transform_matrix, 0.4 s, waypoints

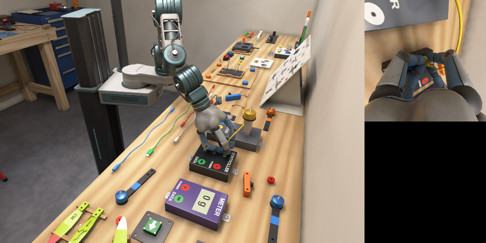R 495 -454 55, 51 -16 -85, 26 -91 32, 14, tips 0 -13 155, 20 0 158, 0 20 157, -13 0 154. Base. Camera 429 -1092 570, -10 83 -55, 99 13 1
matrix: 0.821 0.257 0.509 0.495 0.383 -0.910 -0.158 -0.454 0.423 0.325 -0.846 0.055; gripper: 0.014; thumb: 0.000 -0.013 0.155; index: 0.020 0.000 0.158; middle: 0.000 0.020 0.157; ring: -0.013 0.000 0.154
base: 0.000 0.000 0.000

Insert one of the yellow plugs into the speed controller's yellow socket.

matrix: 0.824 0.256 0.506 0.493 0.379 -0.913 -0.155 -0.453 0.422 0.319 -0.849 0.061; gripper: 0.028; thumb: 0.000 -0.027 0.160; index: 0.020 0.000 0.157; middle: 0.000 0.019 0.158; ring: -0.030 0.000 0.161
